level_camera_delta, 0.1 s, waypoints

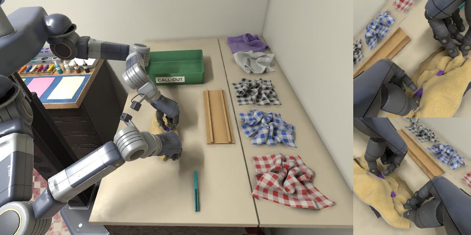R -77 608 466, -11 97 24, 85 -4 53, 0, tips 16 40 125, 23 53 126, 7 51 126, -12 47 121, -28 49 109. L -76 616 586, -10 99 2, -98 -10 18, 3, tips 15 -33 125, 16 -60 125, 6 -44 74, -10 -40 66, -21 -39 60. Base. Camera 641, -5 70 72, 100 7 0

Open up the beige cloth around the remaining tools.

R500501501500500500500t505541478i495474488m498488492r500501501l501500500 L501502500500500500499t500500500i500499500m500500500r500500499l499500498 B500500500
